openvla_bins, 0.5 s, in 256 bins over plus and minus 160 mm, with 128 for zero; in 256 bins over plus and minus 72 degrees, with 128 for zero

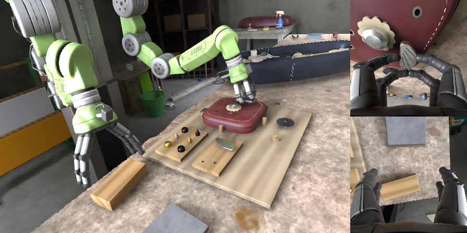R -150 113 549, 30 93 19, -69 36 -63, 126, tips 18 -74 147, 18 74 147, -18 74 147, -18 -74 147. L 293 -68 902, 45 84 30, 37 -48 80, 27, tips 19 20 131, 18 -23 131, -18 -6 130, -18 6 130. Base. Camera 472, -12 -88 -47

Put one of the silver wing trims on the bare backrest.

128 128 128 128 128 128 255 128 128 128 128 128 128 128 128 128 128 128 128 129 134 131 128 128 128 24 128 128 128 128 128 128 128 128 128 128 128 128 128 128 128
